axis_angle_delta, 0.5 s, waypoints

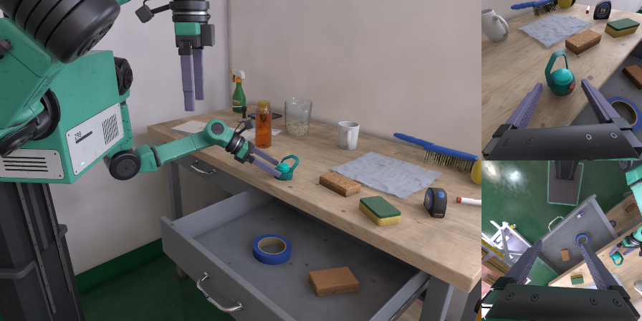R 331 2 496, 0 0 -100, 0 100 0, 80. L 498 382 186, 84 6 -53, 7 -100 0, 80. Camera 479 -656 648, -8 92 -39, 100 9 -1

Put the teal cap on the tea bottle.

right position: -0.1 -0.1 0.0; rotation: 0.68 -0.72 0.13 0.1
left position: 2.4 0.2 -1.5; rotation: 0.64 -0.22 0.73 0.2
